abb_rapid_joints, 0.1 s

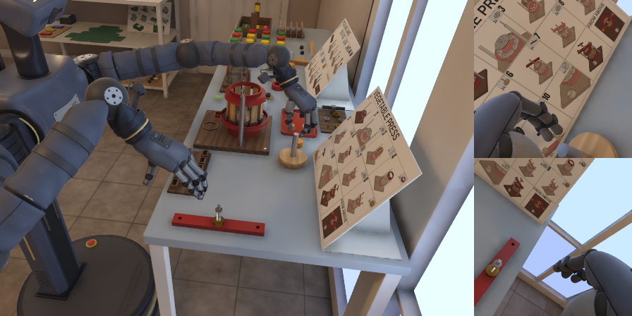R joints 98 61 -63 120 78 -98 55, 478 -247 203, 0 0 -100, 100 0 0, 96, tips 15 -12 123, 21 106 124, 4 106 125, -13 107 122, -28 104 102. L joints 100 20 -91 43 100 -62 -8, 752 153 128, -1 0 -100, -86 50 0, 30, tips 15 -24 125, 24 -69 126, 7 -69 125, -10 -40 66, -21 -39 60. Torso joints 580. Base. Camera 657 -798 689, -7 81 -59, 99 12 4
T_ROB_R: MoveAbsJ [97.7,60.8,-63.0,120.3,78.5,-97.8,55.4], vmax, fine, tool0;
T_ROB_R: g_MoveTo 96.0;
T_ROB_R: Set_thumb [14.9,-12.0,123.1];
T_ROB_R: Set_index [21.1,105.6,124.2];
T_ROB_R: Set_middle [3.9,106.3,125.3];
T_ROB_R: Set_ring [-12.5,106.7,121.6];
T_ROB_R: Set_little [-28.1,104.4,102.2];
T_ROB_L: MoveAbsJ [100.2,20.4,-91.0,43.4,99.7,-62.2,-7.7], vmax, fine, tool0;
T_ROB_L: g_MoveTo 29.8;
T_ROB_L: Set_thumb [15.1,-24.3,124.6];
T_ROB_L: Set_index [23.6,-69.1,125.8];
T_ROB_L: Set_middle [6.7,-69.0,125.3];
T_ROB_L: Set_ring [-10.1,-40.4,65.6];
T_ROB_L: Set_little [-21.4,-38.8,59.5];
Set_torso [579.9];
Set_base [0.0,0.0,0.0];

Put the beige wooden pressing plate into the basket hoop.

T_ROB_R: MoveAbsJ [97.7,60.7,-63.0,120.3,78.4,-97.8,55.5], vmax, fine, tool0;
T_ROB_L: MoveAbsJ [100.4,21.1,-93.6,44.8,101.1,-60.1,-7.2], vmax, fine, tool0;
T_ROB_L: g_MoveTo 29.6;
T_ROB_L: Set_thumb [15.3,-24.3,124.6];
T_ROB_L: Set_ring [-10.1,-40.5,65.8];
T_ROB_L: Set_little [-21.0,-39.0,58.6];
